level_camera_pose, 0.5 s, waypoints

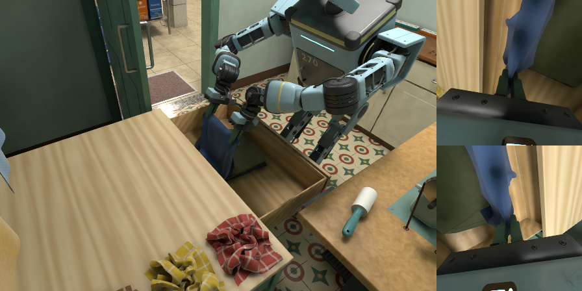R -8 771 1041, -37 90 -24, -76 -44 -47, 7. L 92 769 868, -39 89 -23, 76 45 46, 7. Base. Camera 974, 3 68 74, 100 -4 0
R498693510463590476424456453007 L523692467461589477576545546007 B500500500

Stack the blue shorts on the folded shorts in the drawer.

R520714524483598489416479449005 L545713480481598489583522551004
